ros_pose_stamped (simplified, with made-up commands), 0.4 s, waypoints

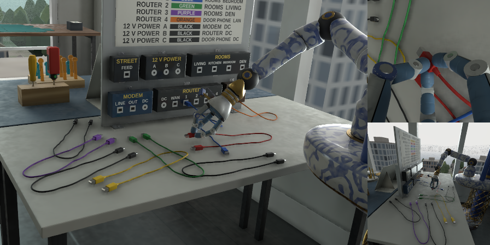R 458 366 842, 1 72 -70, 1 -70 -72, 8, tips 0 -7 144, 13 6 146, -13 5 146. Base. Camera -709 979 1315, 85 -41 -32, -41 -91 7
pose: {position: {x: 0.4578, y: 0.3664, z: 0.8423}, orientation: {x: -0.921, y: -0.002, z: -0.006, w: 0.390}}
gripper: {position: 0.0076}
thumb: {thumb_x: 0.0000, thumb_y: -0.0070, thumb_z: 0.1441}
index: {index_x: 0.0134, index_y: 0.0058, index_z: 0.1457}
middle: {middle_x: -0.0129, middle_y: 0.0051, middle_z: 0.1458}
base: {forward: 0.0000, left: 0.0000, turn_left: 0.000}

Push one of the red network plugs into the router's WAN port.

pose: {position: {x: 0.4629, y: 0.3487, z: 0.8863}, orientation: {x: -0.921, y: -0.008, z: -0.001, w: 0.390}}
gripper: {position: 0.0000}
thumb: {thumb_x: 0.0000, thumb_y: -0.0018, thumb_z: 0.1412}
index: {index_x: 0.0014, index_y: 0.0010, index_z: 0.1392}
middle: {middle_x: -0.0009, middle_y: 0.0004, middle_z: 0.1393}
base: {forward: 0.0001, left: -0.0002, turn_left: 0.000}
